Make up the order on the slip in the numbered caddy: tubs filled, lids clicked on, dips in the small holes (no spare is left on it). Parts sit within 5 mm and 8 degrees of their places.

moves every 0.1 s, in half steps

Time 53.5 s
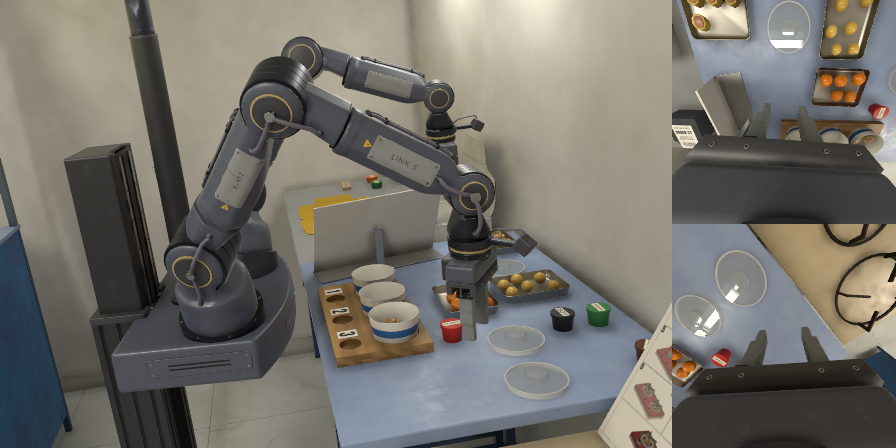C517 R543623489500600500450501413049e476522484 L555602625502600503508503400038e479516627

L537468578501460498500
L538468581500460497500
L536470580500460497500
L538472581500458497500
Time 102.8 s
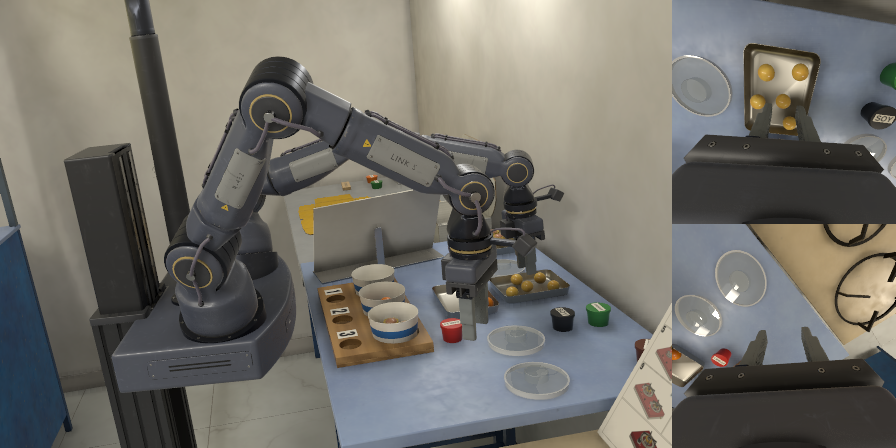C517 R543623488500600500450501413049e476522484 L591641589507600501518500402034e512563605

hold
L498524503
L498546503
L498558503
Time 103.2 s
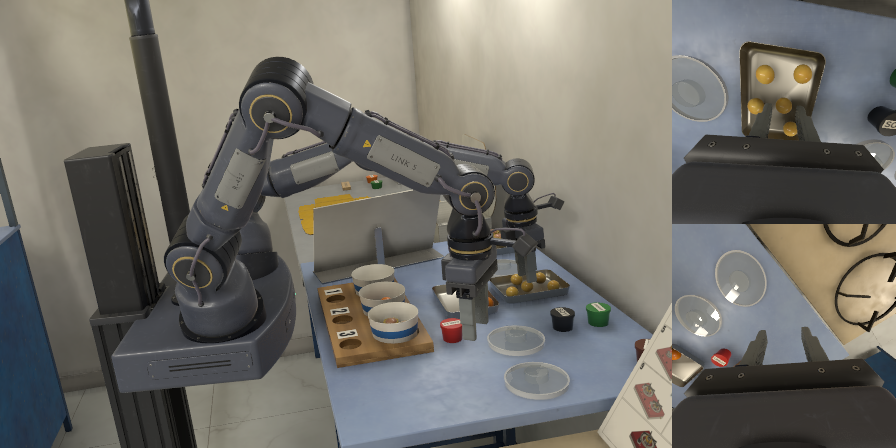C517 R543623488500600500450501413049e476522484 L591647589507600501518500402034e513566605

L499546502501500498500
L496528502
hold
hold
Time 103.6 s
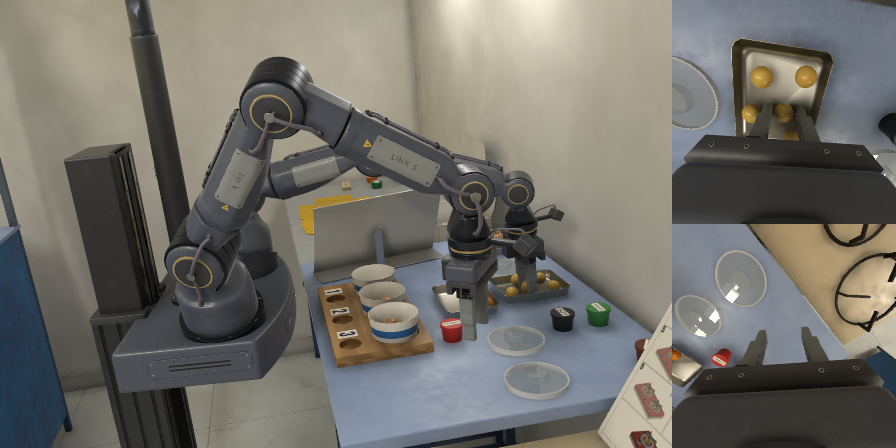C517 R543623488500600500450501413049e476522484 L591653589507600502518500402034e513569604

L499498502500500500489
hold
hold
hold
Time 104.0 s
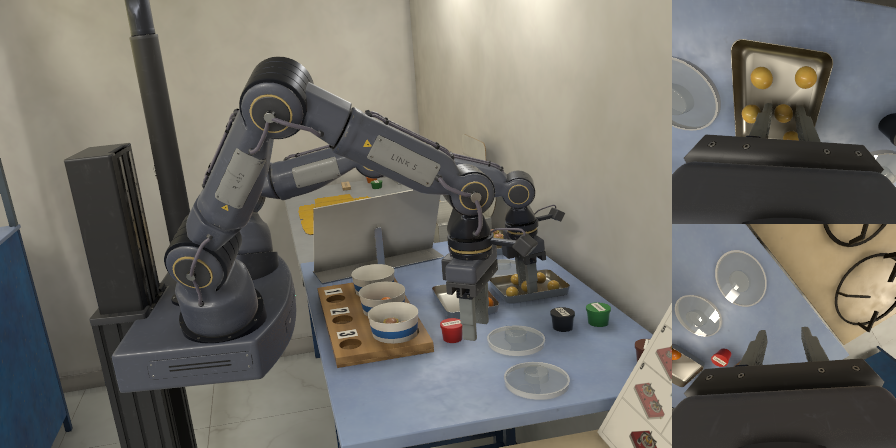C517 R543623488500600500450501413049e476522484 L591653589507600502518501402027e513570604

hold
hold
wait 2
L496466502
L490440503498500499500
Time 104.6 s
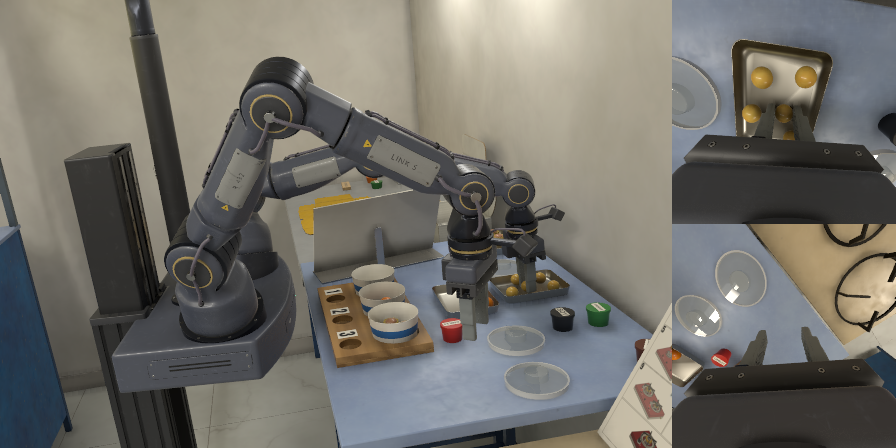C517 R543623488500600500450501413049e476522484 L591651589507600502518501402024e513569604

L464440509
L433462514499500502500
L413476519
L403482522499500504500
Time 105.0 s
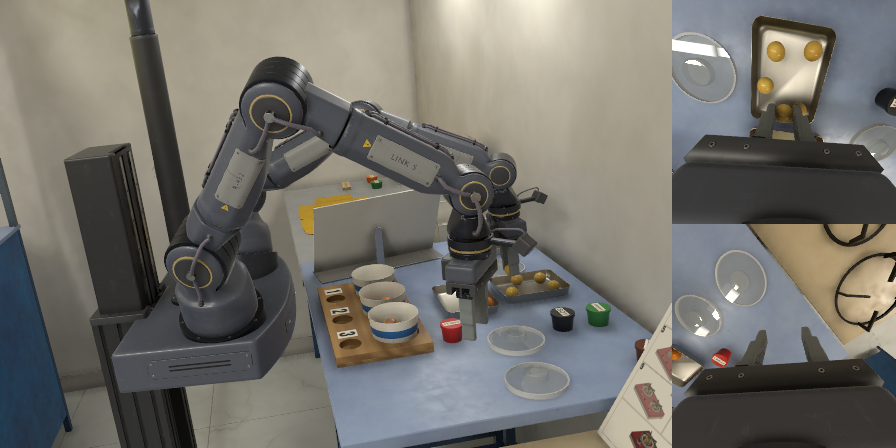C517 R542623488500600500450501413049e476522484 L580642591507600501518500402024e507549608

L395484523
L390486522499500504500
L390484522
L390484522499500504500
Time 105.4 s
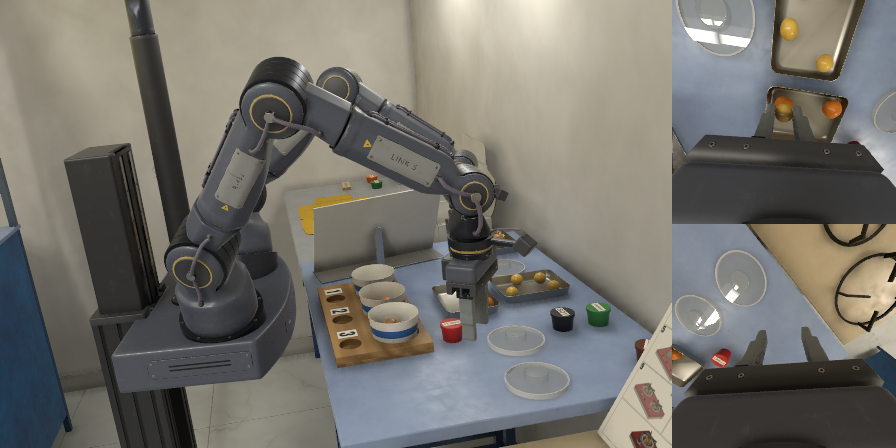C517 R543623488500600500450501413049e476522484 L559639596505600500518500402024e496531612

L392486524
L392486524499500504500
L392484524
L393484522499500504500
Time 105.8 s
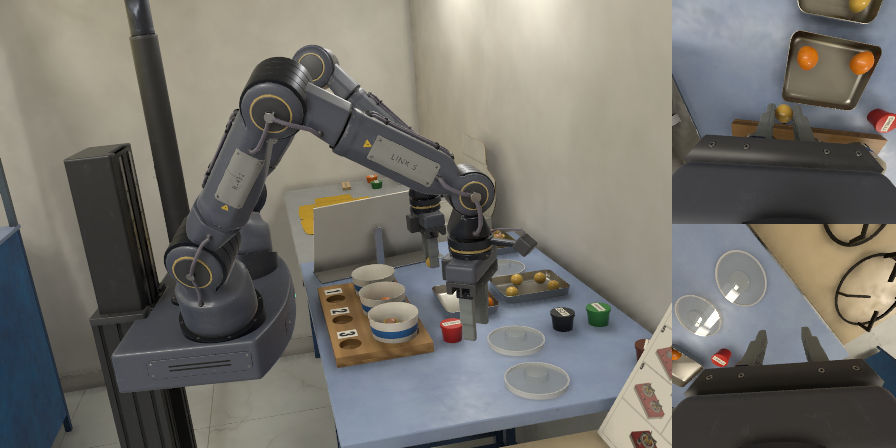C517 R543623488500600500450501413049e476522484 L540636600503600500518499402024e484520617

L393484522
L395484523499500504500
L406486521
L424490517500500503500
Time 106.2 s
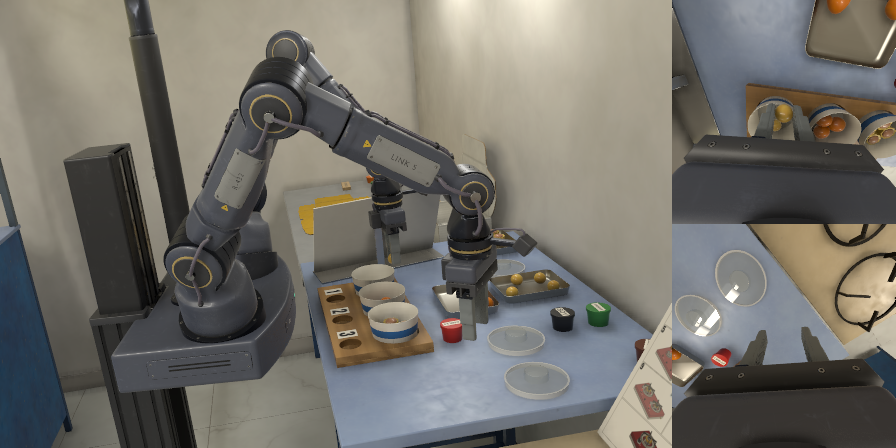C517 R542623488500600500450501413049e476522484 L517633604501600499518499402024e472512622

L449494510
L477496505
hold
hold
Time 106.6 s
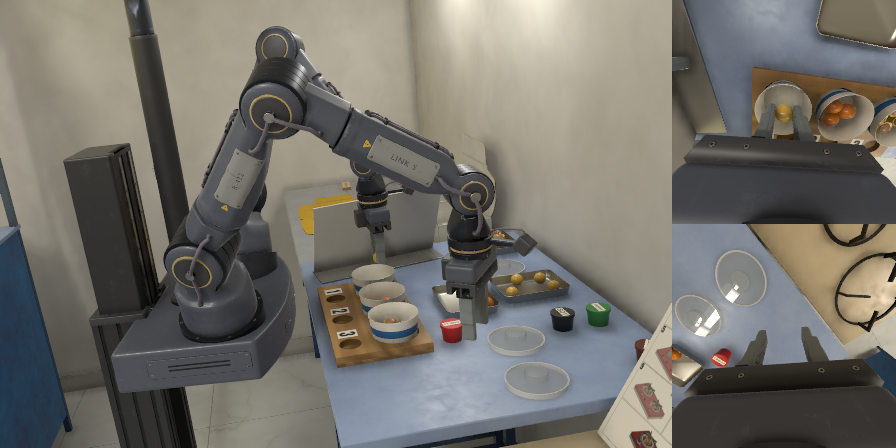C517 R543623488500600500450501413049e476522484 L510632606501600500518500402024e468510624

hold
L499522502502500501500
L500546500
L500560500
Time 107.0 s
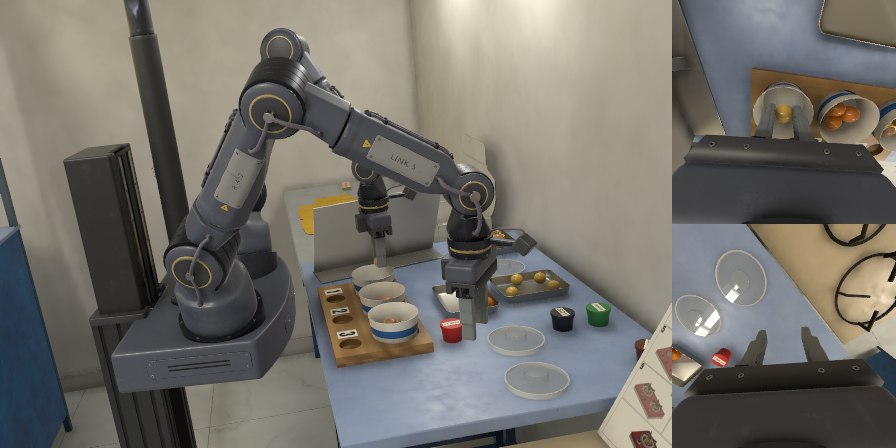C517 R542623489500600500450501413049e476522484 L511636606500600500518500402024e472512622

L500556500
L499546502
L499538502
L497532500
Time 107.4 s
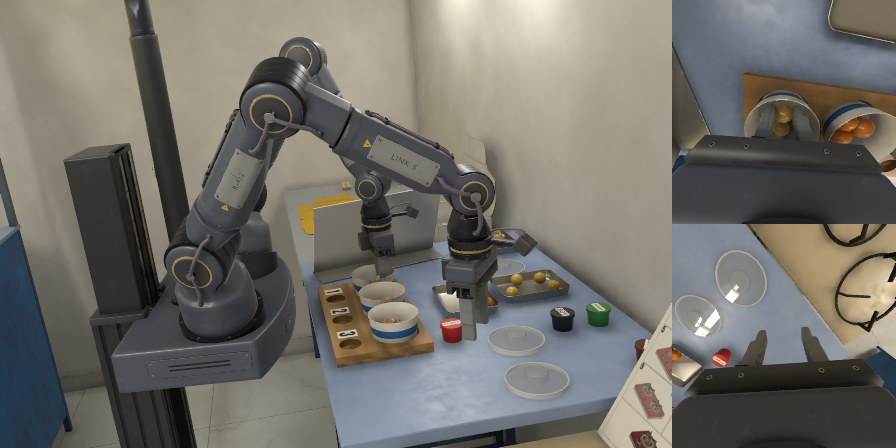C517 R543623488500600500450501413049e476522484 L511647606500600500518501402024e480517618

L497526500500502500506
L497516500
hold
hold
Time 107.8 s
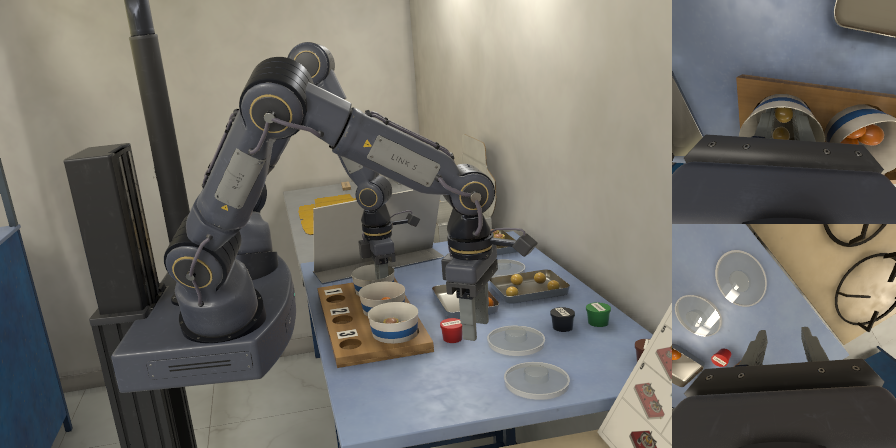C517 R543623488500600500450501413049e476522484 L511650605500600501517501401026e483519616

hold
hold
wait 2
L499466502498498499500
L502430501
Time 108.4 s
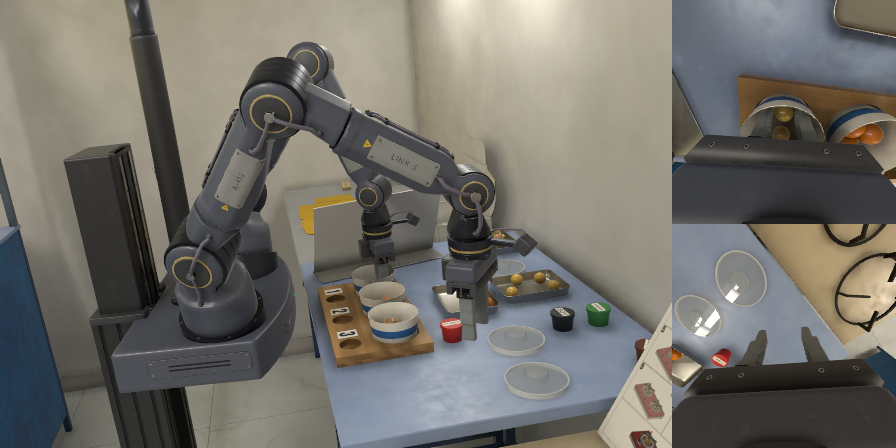C517 R543623488500600500450501413049e476522484 L511648605500600500517500402030e482518617

L509406501498494499500
L520408500500488500504
L546444498500476500500
L568484494500466500500
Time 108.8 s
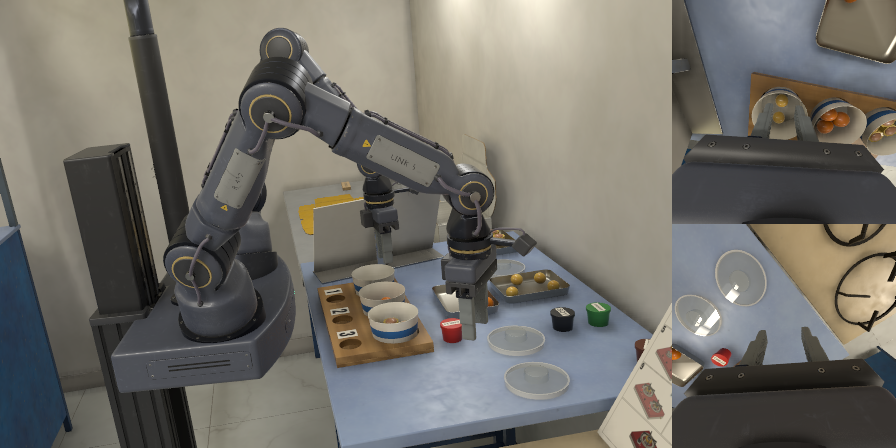C517 R542623489501600500450501413049e476522484 L515632605501600500526499403030e470511622

L582508495502460501500
L582510495500460500500
L582510495500460500500
L581510494498458499500
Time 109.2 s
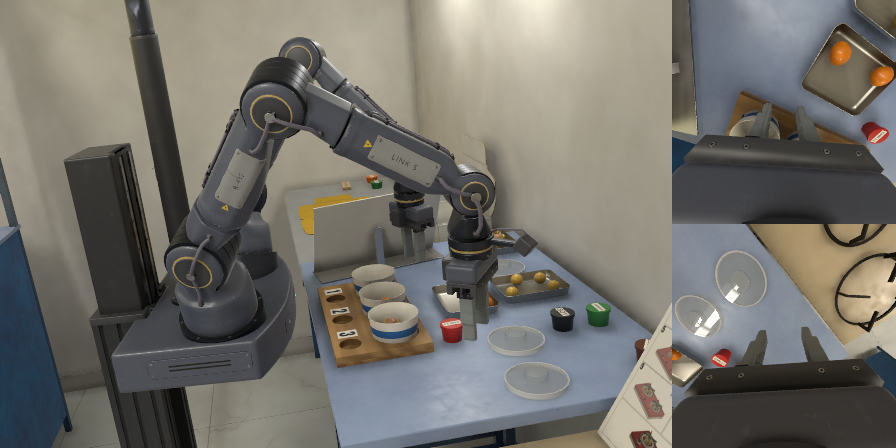C517 R543623488500600500450501413049e476522484 L533633604500600500552500414034e481517616

L581512494500458500500
L582512495500458500500
L580510495500460497500
L582510495500460497500
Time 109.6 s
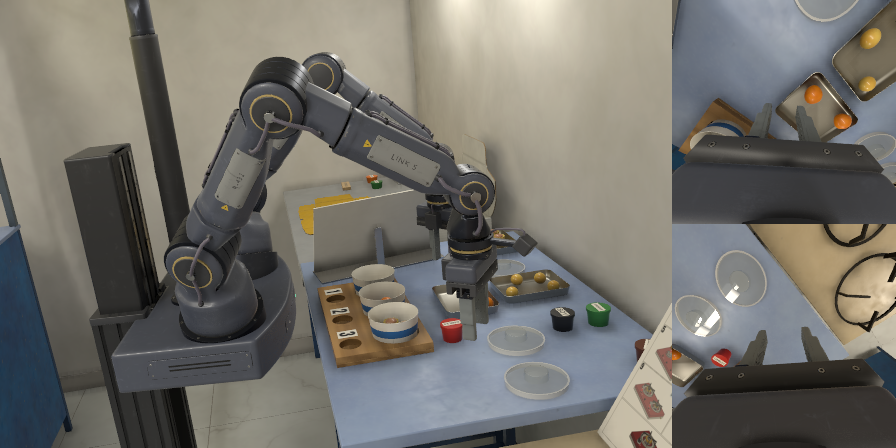C517 R543623488500600500450501413049e476522484 L550636603500600500575500433034e491526611

L582510495501460498500
L582510495500460500500
L580510495498460499500
L580510495498460499500
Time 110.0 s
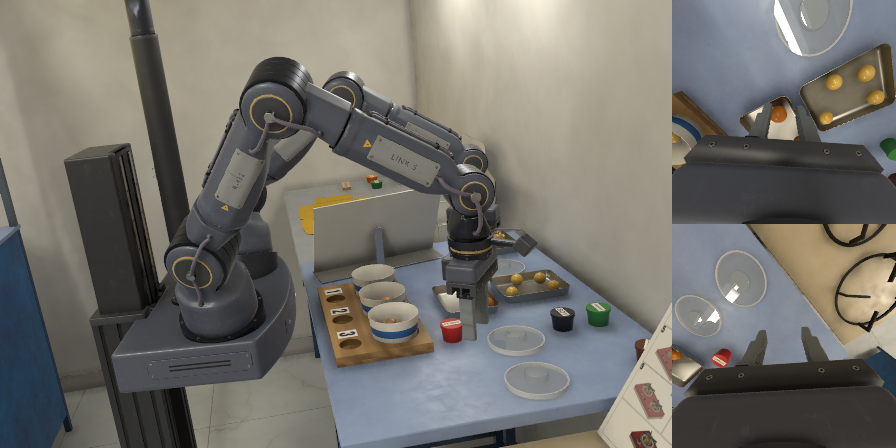C517 R543623488501600500450501413049e476522484 L567638602499600500590501457034e500538606

L580510495501460498500
L580510495501460498500
L572508495500464497500
L561506497500470497500
